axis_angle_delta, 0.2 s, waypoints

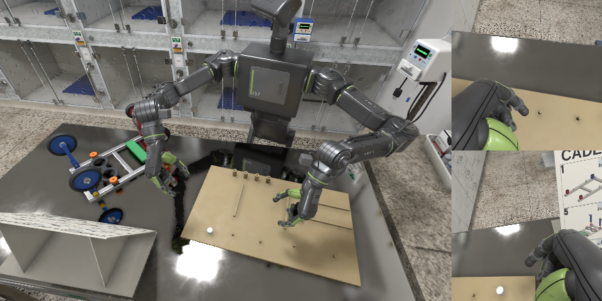R 651 -99 199, -9 67 -73, 97 -10 -21, 34, tips 15 13 124, 15 80 125, 6 44 75, -10 40 66, -21 39 60. L 574 189 126, 5 -67 -74, -79 -48 38, 34, tips 15 -13 124, 15 -81 125, 6 -44 74, -10 -40 66, -22 -39 59. Base. Camera 981 187 725, -67 -28 -69, -40 92 1

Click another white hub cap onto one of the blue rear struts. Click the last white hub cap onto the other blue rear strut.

right position: 0.4 2.9 -2.2; rotation: -0.91 -0.25 0.32 10.9; gripper: 3.4; thumb: 0.0 0.0 0.0; index: 0.0 0.0 0.0; middle: 0.0 0.0 -0.1; ring: 0.0 0.0 0.0; little: 0.1 0.0 0.0
left position: -2.2 2.0 -0.4; rotation: 0.98 0.14 0.12 10.4; gripper: 3.4; thumb: 0.1 0.1 0.0; middle: 0.0 0.0 0.0; ring: 0.0 0.0 0.0; little: 0.0 0.0 0.0
base: 0.0 0.0 0.0
